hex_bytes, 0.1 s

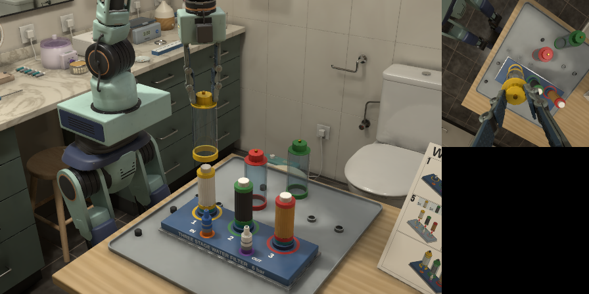R -47 438 1097, 0 100 1, 98 0 18, 37. Base. Camera 794, -1 47 88, 100 2 0

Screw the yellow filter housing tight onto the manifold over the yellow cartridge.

7EB7F481B7FA7ED7EEC9E800800800
